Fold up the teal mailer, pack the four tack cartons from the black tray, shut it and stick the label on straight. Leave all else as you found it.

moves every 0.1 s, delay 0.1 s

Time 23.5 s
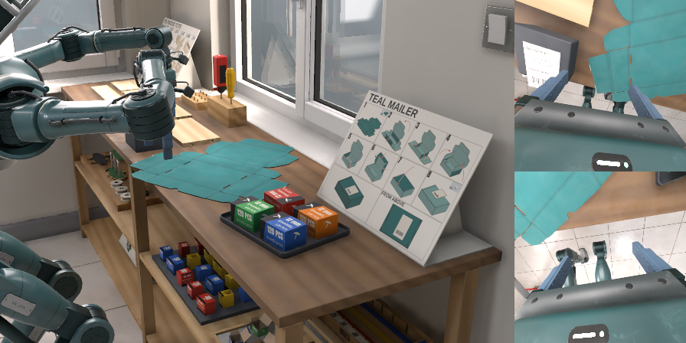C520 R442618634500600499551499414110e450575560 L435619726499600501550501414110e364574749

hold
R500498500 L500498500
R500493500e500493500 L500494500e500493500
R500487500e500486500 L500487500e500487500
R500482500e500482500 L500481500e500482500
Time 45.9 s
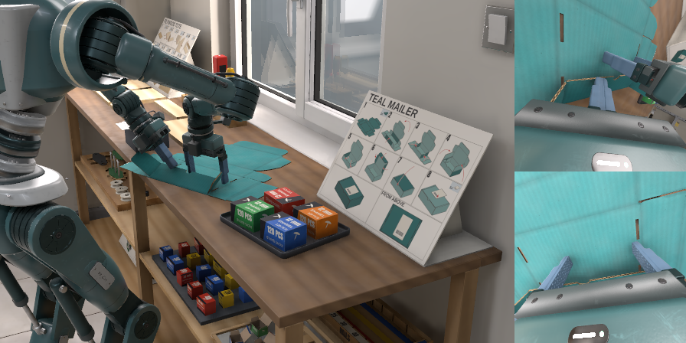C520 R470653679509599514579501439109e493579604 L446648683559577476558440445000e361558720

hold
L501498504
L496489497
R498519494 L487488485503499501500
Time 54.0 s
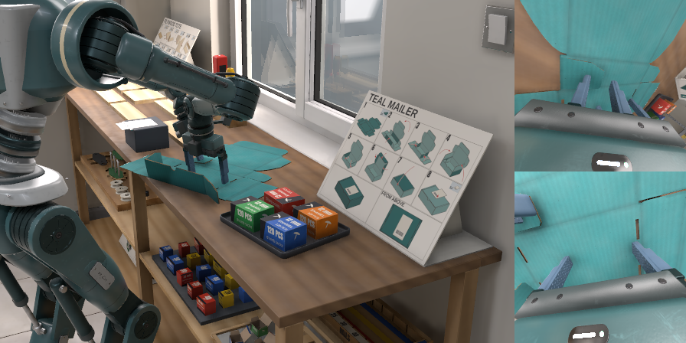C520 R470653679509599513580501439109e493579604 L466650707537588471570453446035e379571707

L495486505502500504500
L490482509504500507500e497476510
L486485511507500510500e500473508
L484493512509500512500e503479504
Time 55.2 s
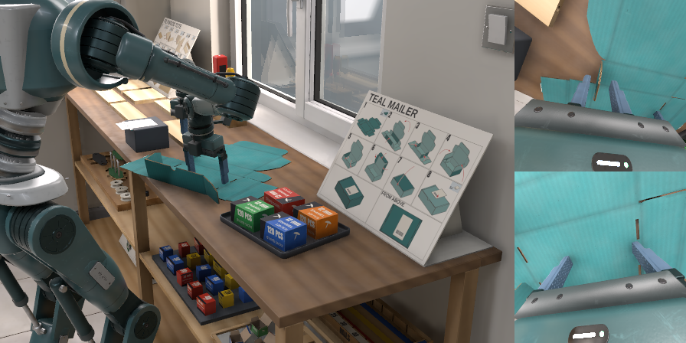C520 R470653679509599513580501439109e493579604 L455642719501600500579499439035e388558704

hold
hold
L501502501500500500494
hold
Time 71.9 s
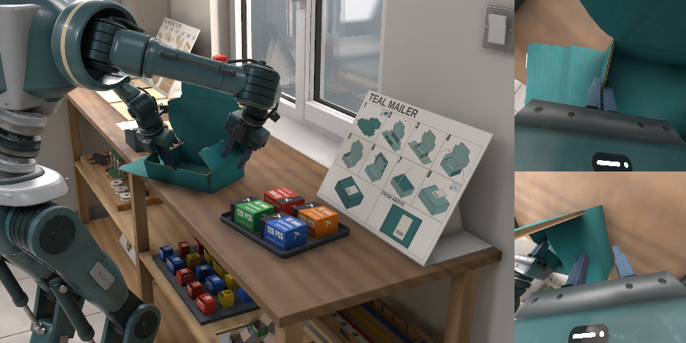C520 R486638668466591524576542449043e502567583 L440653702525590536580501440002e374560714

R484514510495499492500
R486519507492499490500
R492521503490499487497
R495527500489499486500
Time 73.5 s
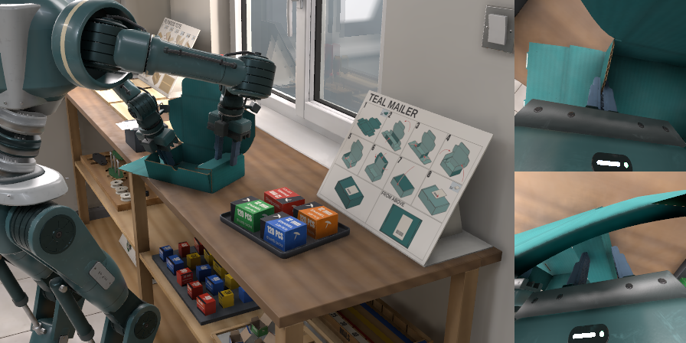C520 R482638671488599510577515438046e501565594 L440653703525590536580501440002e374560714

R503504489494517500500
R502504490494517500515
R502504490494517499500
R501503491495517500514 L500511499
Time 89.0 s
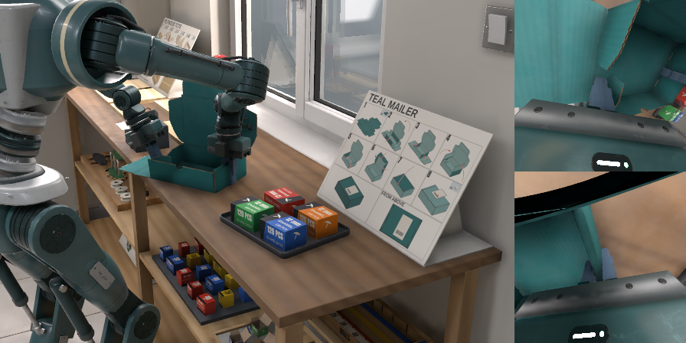C520 R485653669499600500585501447008e498569601 L430651695538592490577463448000e349565722

L463497524505499505500e473484507
L462496524502500504500e469486505
L462496523498501503500e466487503
L466497521495501503500e469489501
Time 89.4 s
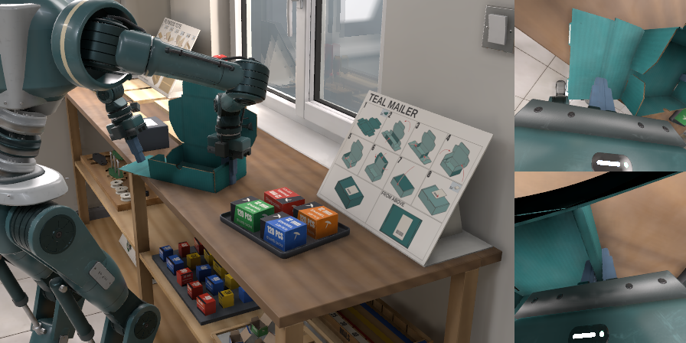C520 R485653669499600500585501447008e498569601 L415649705533594491578467447000e335559724

L472498517493501503500e476490500
L480499513492501502500
L488499508494501501500
L494500505
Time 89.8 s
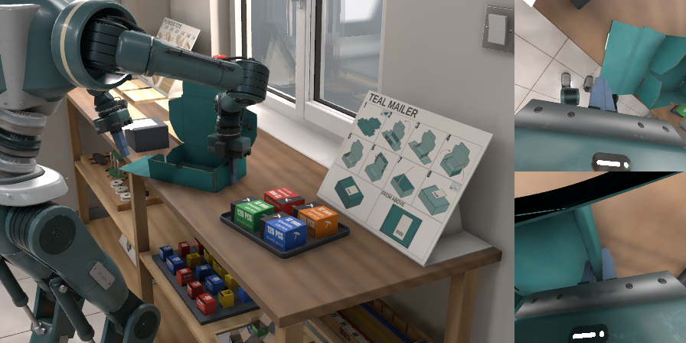C520 R485653669499600500585501447008e498569601 L406648710530593481579464449000e327556724

L498500502
hold
hold
hold
R499511499500501502500 L501509501498500498500
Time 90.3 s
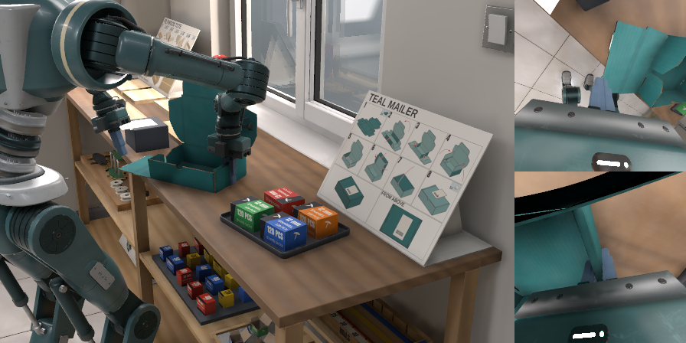C520 R485653669499600500585501447008e498569601 L405648711530593481579464449000e326556724

R499511499501501504500 L501515500496499496500
R499511499502501506500 L504513498497499496500
R499511499503501506500 L508508496499499497500
L509504495
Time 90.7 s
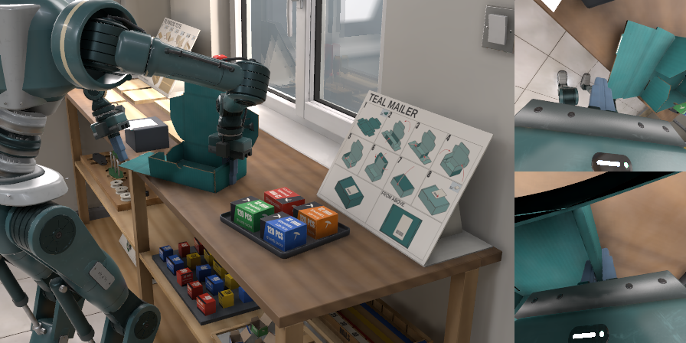C520 R485653669494600503584507447008e499570598 L406653710535591478577458451000e326561723

R499511499500501502500 L508501496499500500500
L506494498
L507487498499500498500
L509482497498500496500
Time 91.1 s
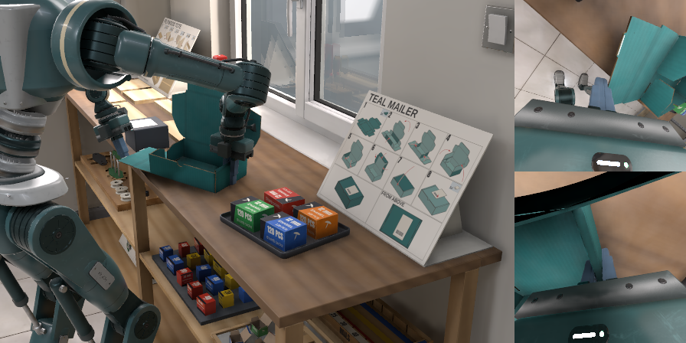C520 R485653669493600505584508447008e499570598 L408651709535591477577458452000e326560724

R499511500499501500500 L511481495497500495510
R499511500498501499500 L513481494497500495508
R499511499498501499500 L513483494497500495516
R499511499498501499500 L513486494497500496500e501495501
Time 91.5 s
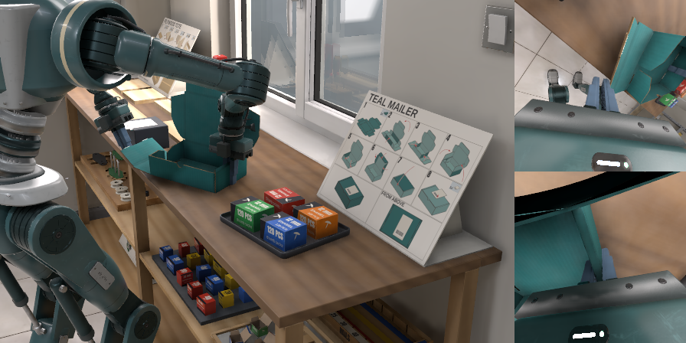C520 R485653669495600503584505446008e498570599 L412643706541587473574451454005e324558724

R499511499498501498500 L513488494498499497521
R500511499497501497500 L513491494499500498500
R500511499497500497500 L512493494499500498507
R500511499498500498500 L509495496
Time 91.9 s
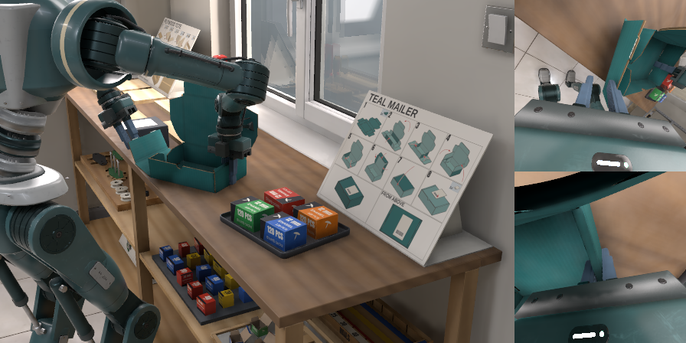C520 R485653669499600500584501446008e498569601 L416638704545585471572447455030e326557724

L506498497
L504500499
hold
hold
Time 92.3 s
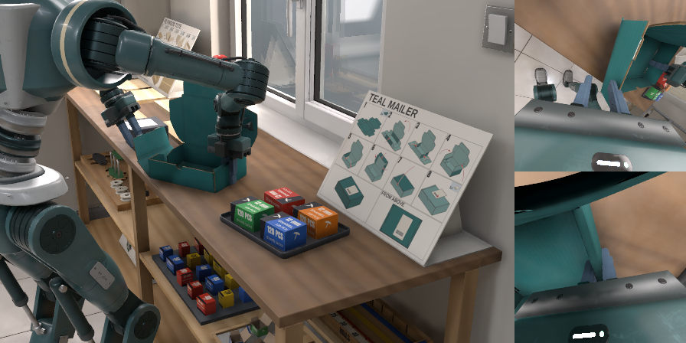C520 R485653669500600500584500446008e498569601 L418637702546584471571446456030e327557724

L504507499500500501491
L508513497501500503500
L511518496502501504500
L511519496503501504489
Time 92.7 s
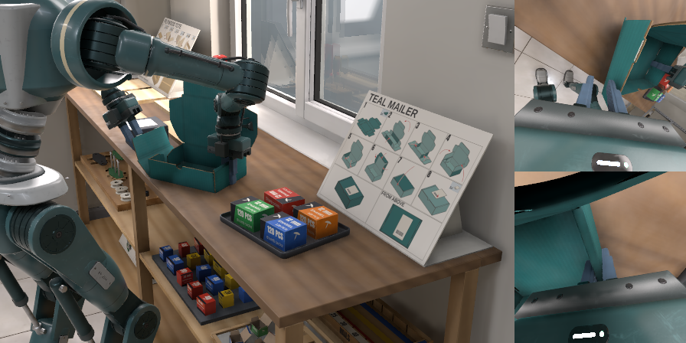C520 R485653669500600500584500446008e498569601 L421641701543586472573449454021e332559724

L511518496502500504500
R500511499498501498500 L512515496501500502488
L512505494497500495500
L513494493493500489500
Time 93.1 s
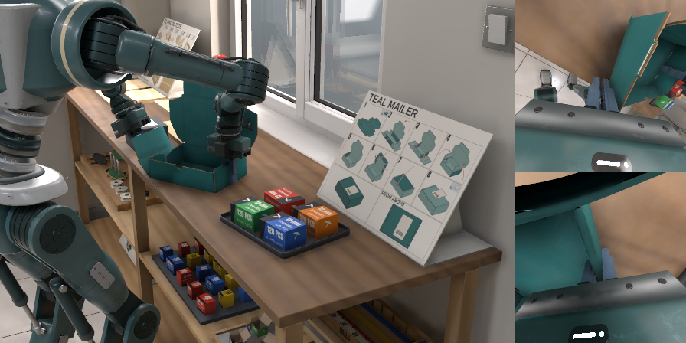C520 R485653669500600500584500446008e498569601 L426646699543586472573449454000e338562724

L514492493492500487500
L516492493493499487500e492513496
L513490495494499491500e496507498
L510487497496500494510
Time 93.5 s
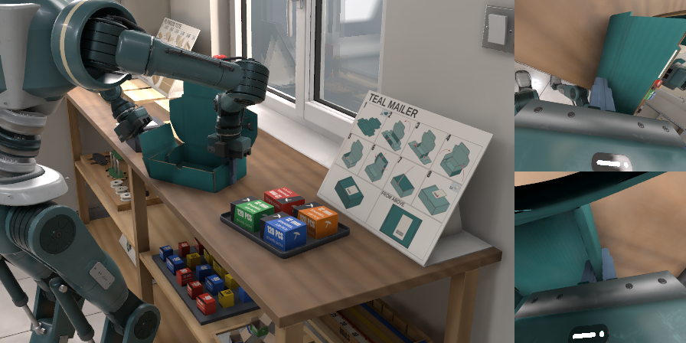C520 R485653669500600500584500446008e498569601 L430643695556575464564434460000e334567722

L507488497498500497508
L506489497500500499517
L506495498
L507500496500500501520
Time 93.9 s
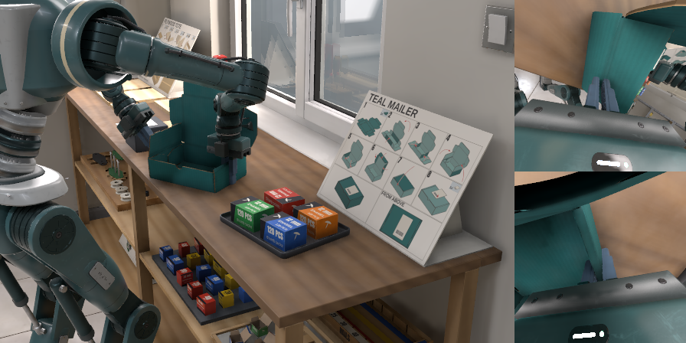C520 R485653670500600500584500446008e498569601 L433638694558572463561431461015e335566723

L507501496501500503500
L507501496502501505513
L508503495504501508500
L507505495506500511503
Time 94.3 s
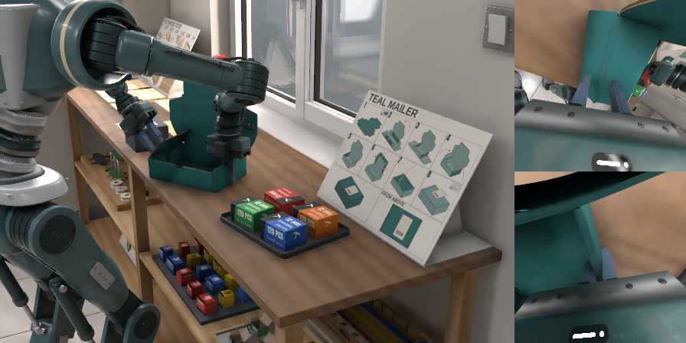C520 R485653670500600500584500446008e498569601 L436639693552578466566438458038e341562723

L506506496507500513500
L505508496508501515500
L505510497509501516500e539486495
L504511498509500517500e538486493
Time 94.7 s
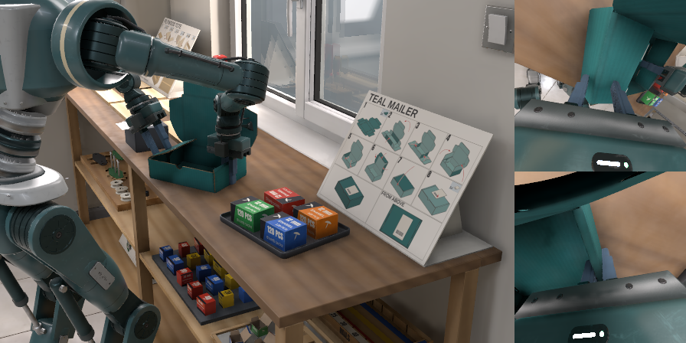C520 R485653670500600500584500446008e498569601 L437640691538589475575455452041e355556722

L502513499510500517500e537491490
L500515500510500516500e535497488
L499518500509500515500e534501486
L498520501508500515497e531504485
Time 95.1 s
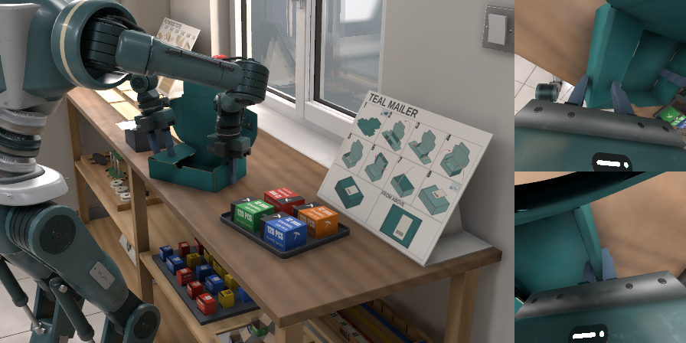C520 R485653670500600500584500446008e498569601 L438644691517598490583480447041e370553717

L498520502507500514500e529506484
L497519502507500512496
L498514502505500509500
L499508502503500506500
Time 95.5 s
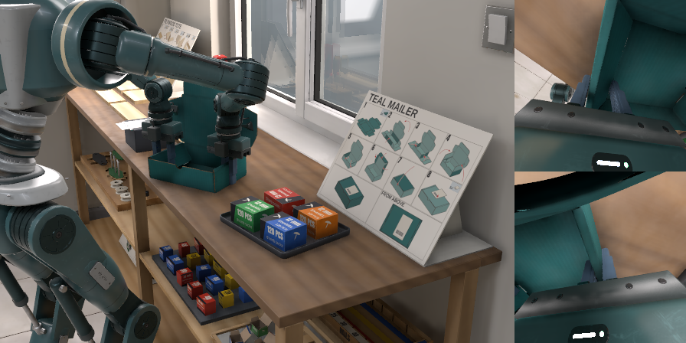C520 R485653670500600500584500446008e498569601 L438652691498600501584502446037e380556711

L498505503501500502497
L496504503500500500491
L495502504499500499500
L496500503499500499490
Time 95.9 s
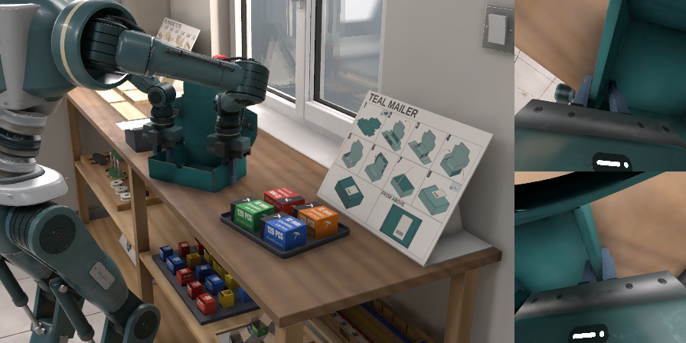C520 R485653670500600500584500446008e498569601 L437653692497600502584504446028e380556711

L497500503499500499500
L498500503500500500495
L499500503500500500500
L500500502499500499500
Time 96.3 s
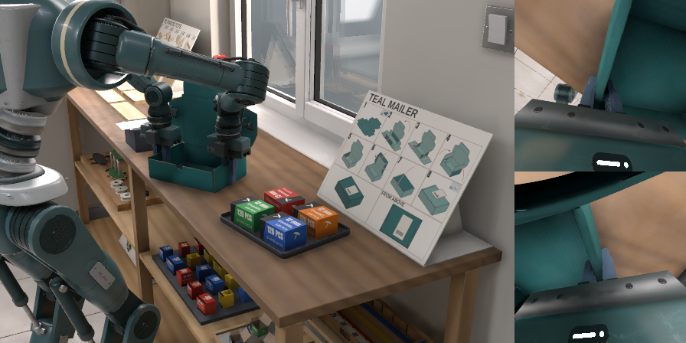C520 R485653670500600500584500446008e498569601 L436652692499600500584501446016e378556712

hold
hold
L500500502500500500484
hold
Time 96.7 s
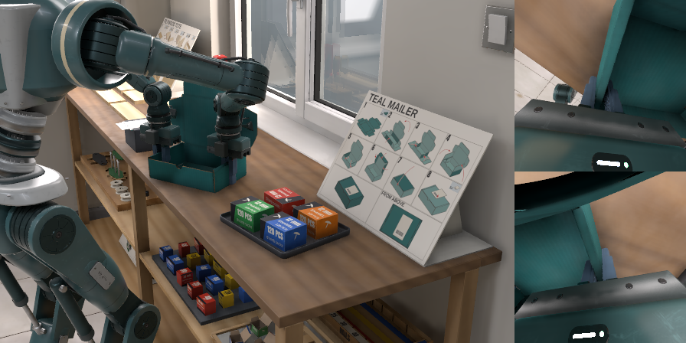C520 R485653670500600500584500446008e498569601 L435652692500600499584500446010e377556713

hold
L502500500500500500500
hold
hold
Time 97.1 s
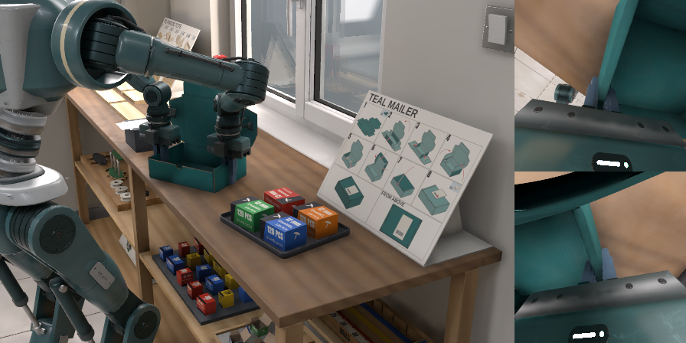C520 R485653670500600500584500446008e498569601 L435652693499600500584501446009e377556713

L501503500500500499506
L501505501
L501507501
L501509501
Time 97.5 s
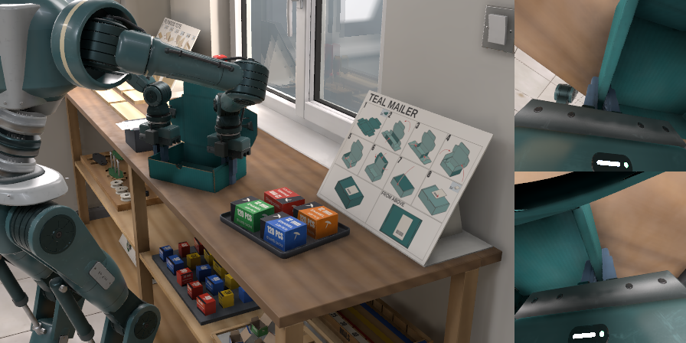C520 R485653670500600500584500446008e498569601 L435652693499600500584501446009e377556713

L501510501
L500511501499500500506
hold
hold
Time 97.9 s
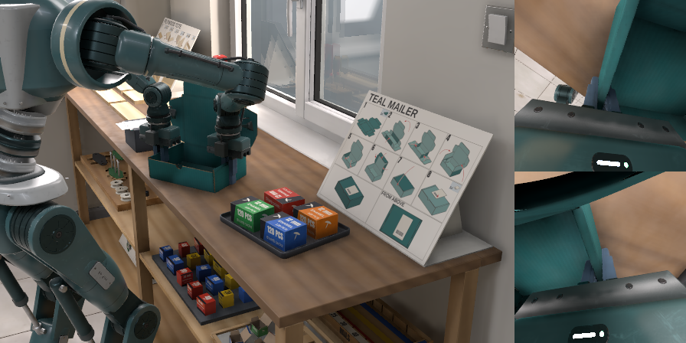C520 R485653670500600500584500446008e498569601 L435653693499600500584501446009e378557712

hold
R500508498498500498514
R500506499 L500508500
R500503499
R496500501499500500500
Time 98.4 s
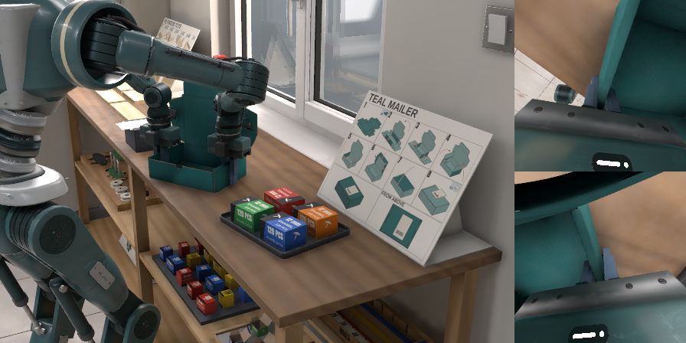C520 R486653669501600499584498446020e498569601 L435653693499600500584501446009e377557713

R497498502
R500495502
R501494502500500500500
R501493501
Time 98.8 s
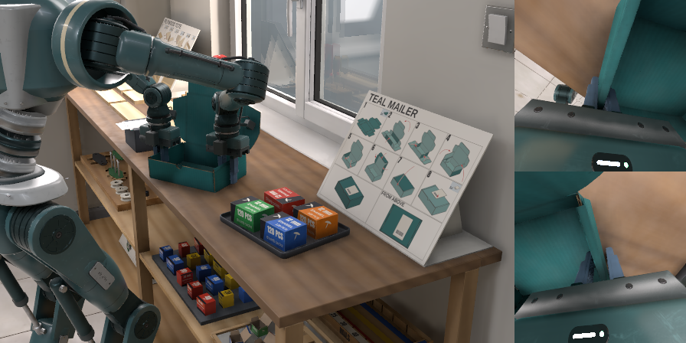C520 R484651670501600499584499446023e498569602 L435653693499600500584501446009e377557713

R501489500 L500507500500500500500
R501484501e504489498
R501477501e505486497
R502473499500500500500e506485494
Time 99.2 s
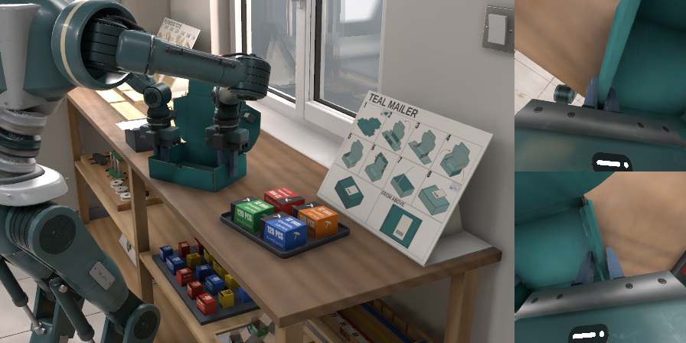C520 R484644670501600499584499446023e499565601 L436654693499600500584501446009e377557712

R507479497
R511490494
R508503496
R502511499
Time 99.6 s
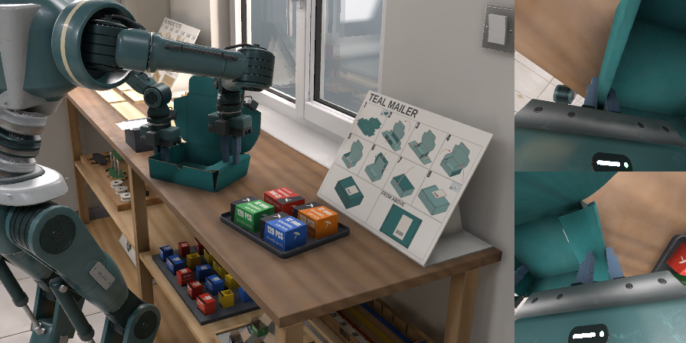C520 R487638668500600499584499446023e501561598 L436654693499600500584501446009e378557712

R500514500
R500518499
R501518499
hold
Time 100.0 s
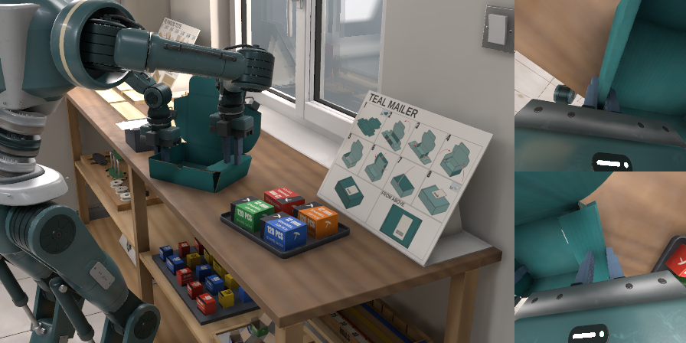C520 R487638668500600500584500446023e501562597 L436654693499600500584501446009e378557712

hold
L501502501
hold
hold
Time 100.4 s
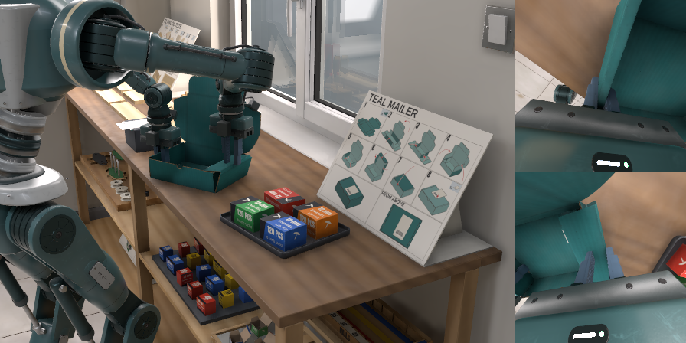C520 R487638668500600500584500446023e501562597 L436654693499600500584501446009e378557712

hold
hold
hold
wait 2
L501501501500500500510
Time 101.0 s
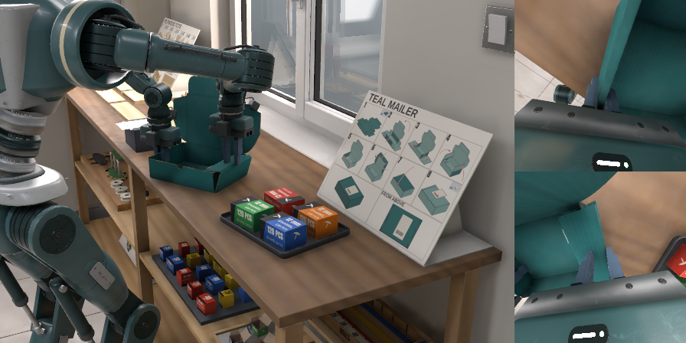C520 R487638668500600500584500446023e501562597 L436654693499600500584501446009e378557712

L501501501500500500504
hold
L502500502501500499500
L503499503503500497500
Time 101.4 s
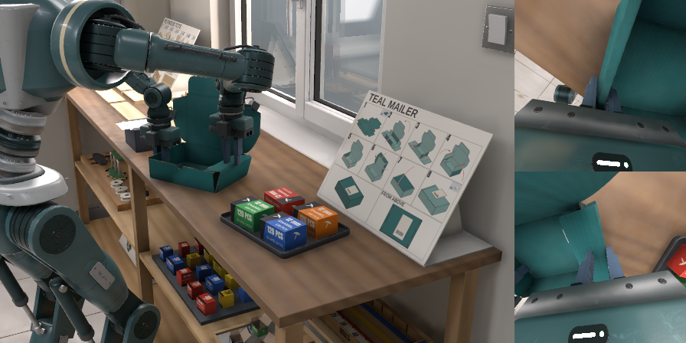C520 R487638668500600500584500446023e501562597 L436653693500600501584501446013e378557712

L504499505506500496500
L504500506509500495500
L505500508512500493500e501497500
L506500510513500492500e498502501
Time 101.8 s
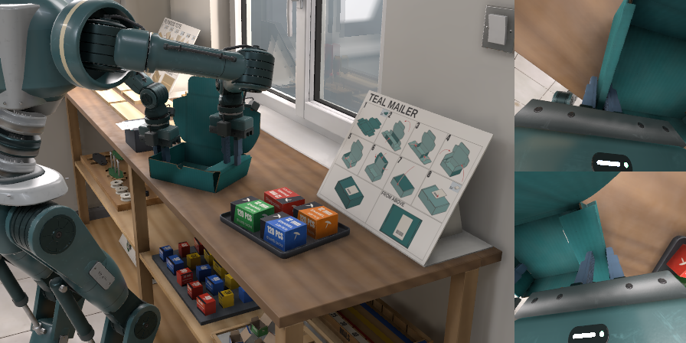C520 R487639668500600500584500446023e501562597 L437652695509598515584500446013e378554713

L506500510514500492500e499504500
L506500509515500492500e499508499
L506500508515500492500e498512499
L505501508514500491500e500511498
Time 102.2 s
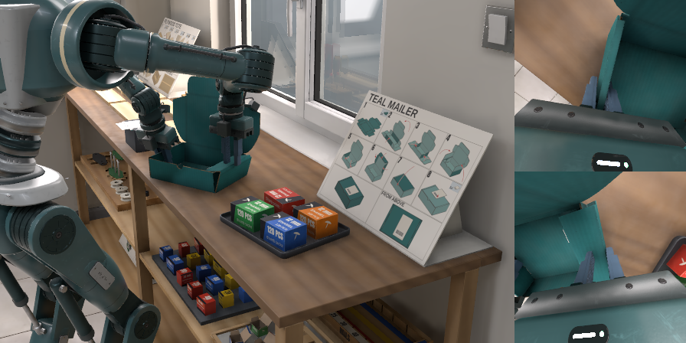C520 R487639668500600500584500446023e501562597 L439652698521592533584501446013e377558712

L505499509514500491500e502509497
L505497508514500492500e500512497
L504497506512500493500e498515497
L503497505510500494500e499512497
